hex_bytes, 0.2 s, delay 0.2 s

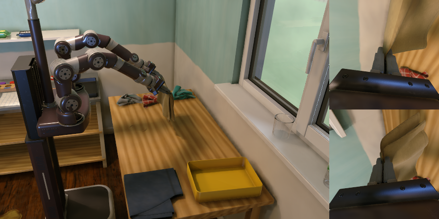R 22 754 1577, 68 60 42, -61 78 -14, 7. L -24 753 1788, 76 61 21, -60 79 -15, 8. Base. Camera 1074, 1 49 87, 100 -1 0

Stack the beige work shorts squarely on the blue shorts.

8017FF805800800800F148017FE805800800800F12798602804
